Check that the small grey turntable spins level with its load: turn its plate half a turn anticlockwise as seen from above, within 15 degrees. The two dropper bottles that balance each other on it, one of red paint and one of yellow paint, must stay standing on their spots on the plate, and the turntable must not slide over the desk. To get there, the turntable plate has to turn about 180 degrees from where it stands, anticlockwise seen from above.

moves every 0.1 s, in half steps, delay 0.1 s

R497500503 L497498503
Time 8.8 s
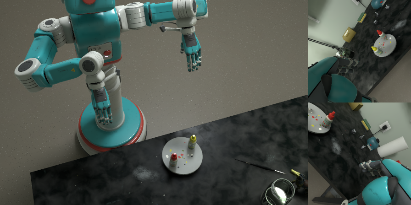C557 R464722388500600500531500405064t510492581i514569582m503570583r492570580l481569568e408704410 L526703424500600500470500595063t510508581i514431582m503430583r492430580l481431568e536699481

Rt505502501i500502499m500501500
Rt524517500i501506497m500506499r500503499
R498498500t538538491i502516491m500515497r499509497l498503498 L498500500
Rt532554478i503520486m500525489r498519490l496506496
Rt507557469i503518486m500523486r497520487l494511491
Rt491540476l494510490
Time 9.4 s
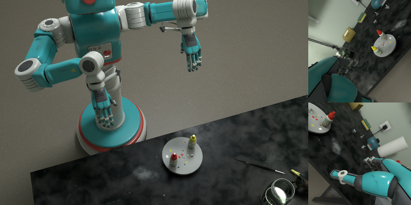C557 R464722388500600500531500405043t552537568i516588571m502591576r490585574l479573565e408704410 L526703424500600500470500595063t510508581i514431582m503430583r492430580l481431568e536699481

Rt487521487i501503496l497504496
Ri501500500m501500500
Rt496499504i501494506m500484511r500492506l499500499
Rt493493509i501489509m500447511r502460514l501483509
Rt489489511i501484512m501431484r504436495l507455504
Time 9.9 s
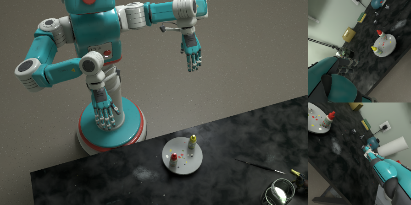C557 R464722388500600500531500405014t538565553i519590569m503589577r489588571l474578560e408704410 L526703424500600500470500595063t510508581i514431582m503430583r492430580l481431568e536699481

Rt485487509i501488508m501449461r504444467l511448482
Rt489493503i500492504r502473460l508467467
Rt493496501i500494503m500498484l505490475
Rm500500496l502500491
Rt500498500i500498501l501501497
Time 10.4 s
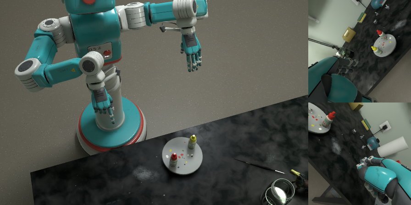C557 R464722388500600500531500405000t522553562i519574580m504526543r494525540l485524539e408704410 L526703424500600500470500595063t510508581i514431582m503430583r492430580l481431568e536699481

R512510507498496499500l500500499
R532524513493490496500t500499500l500500499
R554538519488484493500l500500499
R566546527487480491500
R574550531487478491500
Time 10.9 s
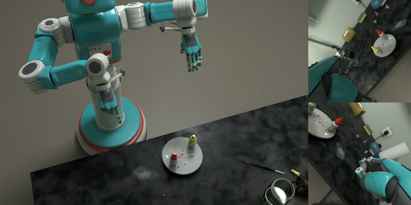C557 R473728391503600495538494408000t522552562i519573580m504526542r494525539l486524537e413708409 L526703424500600500470500595063t510508581i514431582m503430583r492430580l481431568e536699481

R574552531485478491500
R575552529485478491500
R576552524485478491500
R577552518485478491500e553528514
R577554510485478491500
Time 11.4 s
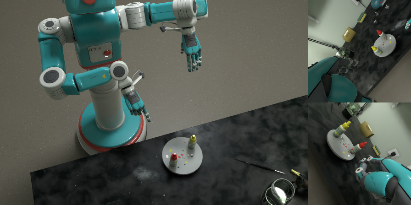C557 R494742397513598484555479419000t522552562i519573580m504526542r494525539l486524536e427716411 L526703424500600500470500595063t510508581i514431582m503430583r492430580l481431568e536699481

R568550501486480493500
R556542492488484495500
R535526491493490496500
R514510497497494497500
R500502500
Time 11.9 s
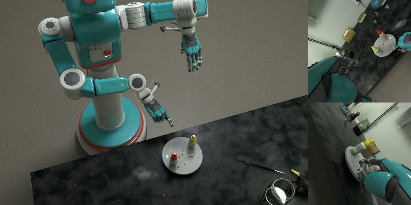C557 R509752397520595477564469430000t522552562i519573580m504526542r494525539l486524536e435722415 L526703424500600500470500595063t510508581i514431582m503430583r492430580l481431568e536699481

hold
hold
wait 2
R495496503
hold
hold
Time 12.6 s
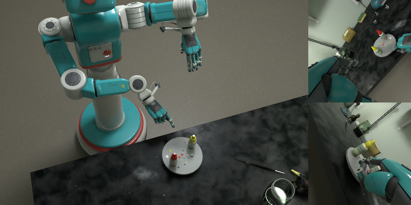C557 R509752397521595477565469430000t522552562i519573580m504526542r494525539l486524536e435722415 L526703424500600500470500595063t510508581i514431582m503430583r492430580l481431568e536699481

R498498500
R506502490
R517508479
R524516473
R526522471
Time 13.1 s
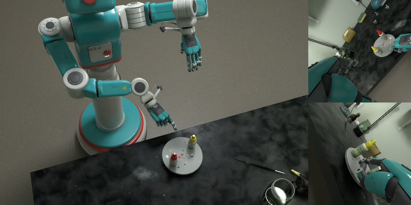C557 R512754393521595477565469430000t522552562i519573580m504526542r494525539l486524536e439723417 L526703424500600500470500595063t510508581i514431582m503430583r492430580l481431568e536699481

R521526476
R513528484
R501526496
R495524503
R493514506
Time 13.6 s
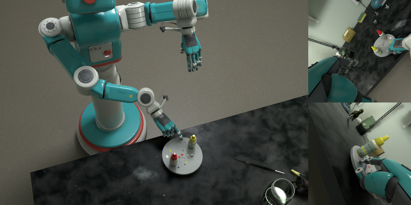C557 R516761389521595477565469430000t522552562i519574580m504526542r494525539l486524536e444726421 L526703424500600500470500595063t510508581i514431582m503430583r492430580l481431568e536699481

hold
hold
hold
R490500502500502500500i499496502
R482500502i499495502
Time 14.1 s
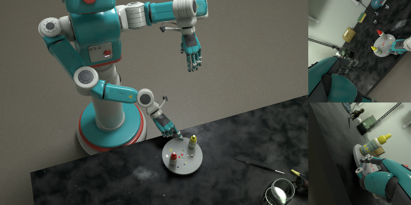C557 R515762389522595477564468430000t522552562i520577578m504526542r494525539l486524536e443727421 L526703424500600500470500595063t510508581i514431582m503430583r492430580l481431568e536699481

R468500498502504500500i498494502
R456498490502506501500i498493503e467496477
R454500483500506502500
R457500476500506502500i499494502
R463502468i499493502
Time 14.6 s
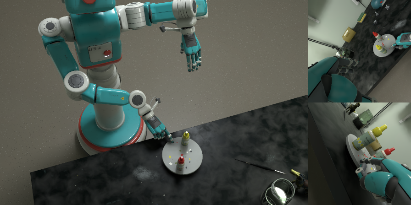C557 R506762385521595476561468428000t522552562i519575579m504526542r494525539l486524536e435727416 L526703424500600500470500595063t510508581i514431582m503430583r492430580l481431568e536699481

R470502462500504500500i499492503
R477500458500506500500i499493503
R483500459502506501500i499493503
R492500467502504501500i499491503
R497500478i499491503
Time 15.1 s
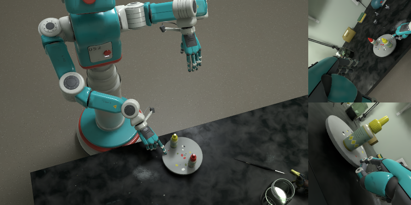C557 R502762375520595476559469425000t522552562i519575579m504526542r494525539l486524536e434726415 L526703424500600500470500595063t510508581i514431582m503430583r492430580l481431568e536699481

R499490486500502500500
R500482494i498491503
R493482514
R481486538i500499500
R474484562i501505498e460490481
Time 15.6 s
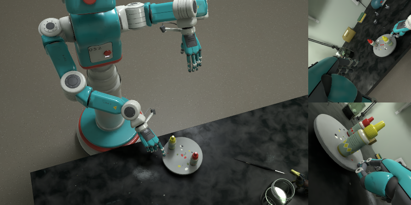C557 R501759376520595475558469425000t522552562i518566582m504526542r494525539l486524536e432725414 L526703424500600500470500595063t510508581i514431582m503430583r492430580l481431568e536699481

R479484580i501506498e468492487
R497486587
R520490581
R550494549i500501500
R567498512
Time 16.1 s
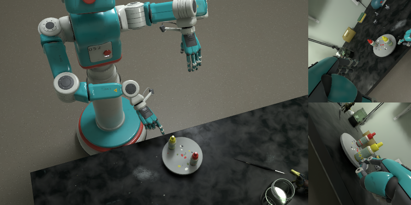C557 R504756394519595475558469425000t522552562i519572580m504526542r494525539l486524536e433724414 L526703424500600500470500595063t510508581i514431582m503430583r492430580l481431568e536699481

R559502487
R538502478500500500500
R516500483
hold
hold
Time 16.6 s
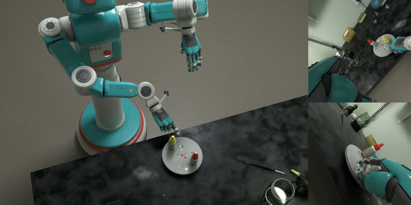C557 R514757391519595476558469425000t522552562i519572580m504526542r494525539l486524536e443724420 L526703424500600500470500595063t510508581i514431582m503430583r492430580l481431568e536699481

hold
hold
R501510496
R504520491
R501524498
R495522505
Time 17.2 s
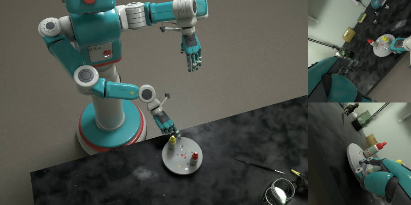C557 R515760389519595476558469425000t522552562i519572580m504526542r494525539l486524536e445726422 L526703424500600500470500595063t510508581i514431582m503430583r492430580l481431568e536699481

R487514505
R479506499i500499500
R469502493i500497501
R464500486e470496479
R460500479
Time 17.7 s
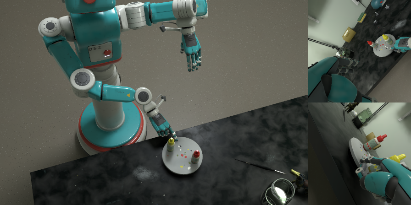C557 R510762388520595475558468425000t522552562i520576579m504526542r494525539l486524536e439727418 L526703424500600500469500595063t510508581i514431582m503430583r492430580l481431568e536699481

R462500472i499496502
R467500467i498496502
R472500464i498495502
R478500462i499494502
R484500463i499493502
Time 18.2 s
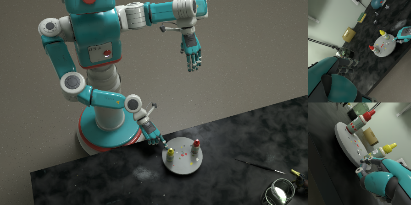C557 R503762379520595475558468425000t522552562i519575579m504526542r494525539l486524536e434726415 L526703424500600500470500595063t510508581i514431582m503430583r492430580l481431568e536699481

R491500471 L497498503
R495500481
Ri499492503
Ri499492503
Ri499491503
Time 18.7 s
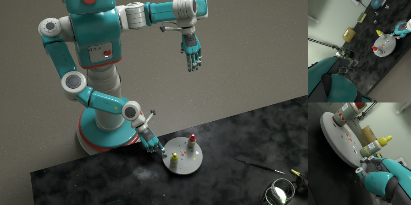C557 R503762375520595475558468425000t522552562i519574579m504526542r494525539l486524536e435726415 L526703424500600500470500595063t510508581i514431582m503430583r492430580l481431568e536699481

R494502501i499493503
Ri499493503
Ri498492503
hold
R496498501
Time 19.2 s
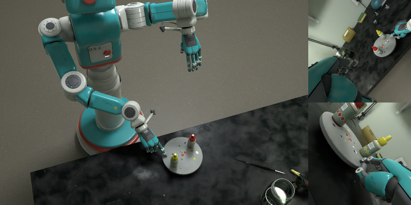C557 R503762374520595475558468425000t522552562i519575579m504526542r494525539l486524536e435726415 L526703424500600500470500595063t510508581i514431582m503430583r492430580l481431568e536699481

R500490498i498491503
R500478498i498491503
R492462508
R480452526i500501500
R463450549i501505499e449472478
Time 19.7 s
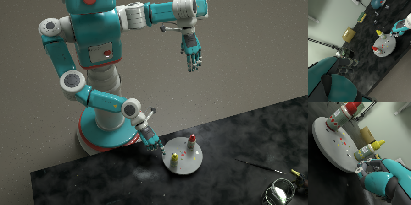C557 R501755376519595475558469425000t522552562i517566582m504526542r494525539l486524536e432722414 L526703424500600500470500595063t510508581i514431582m503430583r492430580l481431568e536699481

R450452564i501505498
R444460572i501503498
R444468572i501503499
R452476562
R464484546i500501500
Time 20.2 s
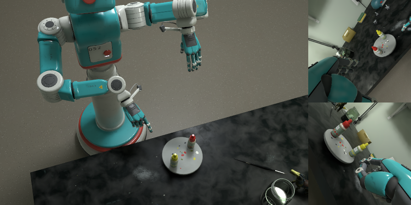C557 R488745392519595475558468425000t522552562i519573580m504526542r494525539l486524536e417718409 L526703424500600500470500595063t510508581i514431582m503430583r492430580l481431568e536699482

R480492526
hold
hold
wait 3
R500500502
hold
